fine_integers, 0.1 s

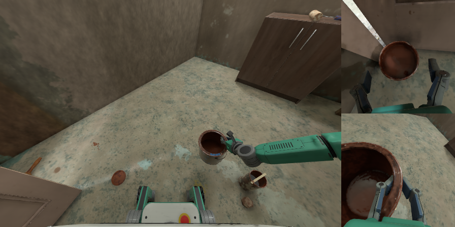R 488 -341 365, 77 7 -64, 21 -96 15, 9. L -72 690 135, 8 61 -79, 99 -12 0, 116. Base. Head 0 48. Camera 120 0 1017, 67 0 -75, 0 -100 0
48785,-34099,36548,27712,4037,13195,928,-7177,69024,13483,-19654,-17339,-6765,11599,0,0,0,22,8391

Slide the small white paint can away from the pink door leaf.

48668,-34090,36929,27953,3896,13266,85,-6876,70331,11756,-19701,-17327,-6820,11600,-4,-1,-1,28,8393
